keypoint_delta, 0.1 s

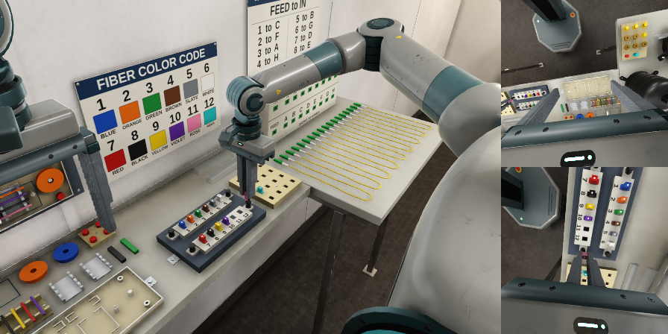R -6 553 700, 0 100 0, -77 0 63, 12. L -230 310 278, 0 100 0, -65 0 -76, 128. Base. Camera 627, 0 56 83, 100 0 0

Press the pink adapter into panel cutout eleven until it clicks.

R470505457491500506508500492 L499500500501500500501500500 B500500500
